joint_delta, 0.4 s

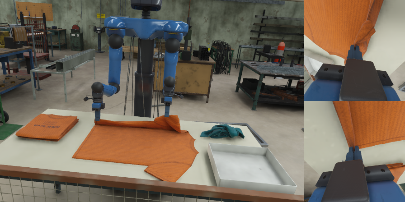R joints 7 1 113 1 -110 -97, 440 -256 62, 6 0 -100, 100 0 6, 6. L joints 0 -4 130 0 -108 -90, 439 214 135, 31 0 -95, -95 1 -31, 3. Torso joints 690. Base. Camera 1822 178 736, -94 -5 -35, -7 100 6

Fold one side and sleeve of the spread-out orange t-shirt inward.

R497529465500507503501 L500583401500503396498 B500500500
